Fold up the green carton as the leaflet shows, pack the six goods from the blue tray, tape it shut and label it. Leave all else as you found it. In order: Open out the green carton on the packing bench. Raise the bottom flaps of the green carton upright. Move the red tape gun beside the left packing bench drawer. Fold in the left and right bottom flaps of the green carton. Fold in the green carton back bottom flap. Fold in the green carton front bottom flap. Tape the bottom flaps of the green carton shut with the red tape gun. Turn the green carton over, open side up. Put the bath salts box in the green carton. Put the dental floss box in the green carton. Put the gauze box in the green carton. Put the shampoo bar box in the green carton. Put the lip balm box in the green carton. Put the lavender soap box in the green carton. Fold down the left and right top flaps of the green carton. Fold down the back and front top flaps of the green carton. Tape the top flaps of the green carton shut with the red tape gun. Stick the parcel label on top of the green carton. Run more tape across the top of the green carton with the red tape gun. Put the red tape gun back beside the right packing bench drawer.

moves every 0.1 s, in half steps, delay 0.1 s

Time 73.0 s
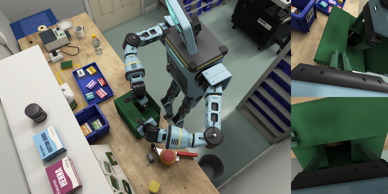C561 R487804402500600500436500577110e476738478 L489799375471570565580480557004e583763332

L493514497
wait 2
L496514498
hold
R502496501501500498488
R506460502501506498500 L496518498
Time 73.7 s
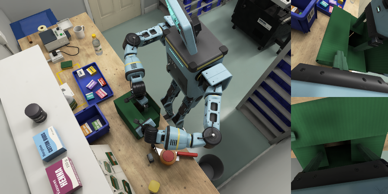C561 R487804402499600500436500577110e476738478 L488799374472570566580479556000e581763332

R512422503500512500477 L496522498
R517400501496512498500 L498526499
R521400496492508492462e511450515 L499528502
R528406494484504487500 L499530502
R543418496478502484460
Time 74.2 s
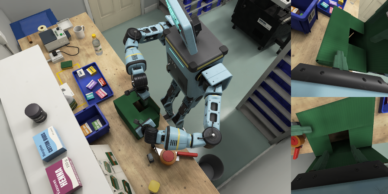C561 R491784402502600496442504581063e478729480 L488799374471569566580480556000e581763332

R567448506475500481471
R588484513474500480466
R590512514474500480500e476504538
R573530507475500481500
R532546490482500486500
